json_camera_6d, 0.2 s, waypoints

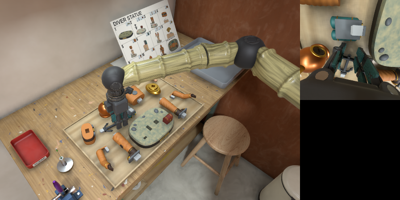R -129 87 876, -3 69 72, 56 61 -56, 33. Base. Camera 725, 3 -69 -73
{"arm": {"position": [-0.129, 0.087, 0.876], "rotation": [0.826, -0.389, 0.407, 0.562, 0.608, -0.560], "gripper": 0.033}, "base": [0.000, 0.000, 0.000]}

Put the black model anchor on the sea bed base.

{"arm": {"position": [-0.129, 0.074, 0.863], "rotation": [0.816, -0.400, 0.417, 0.576, 0.611, -0.543], "gripper": 0.000}, "base": [0.000, 0.000, 0.000]}
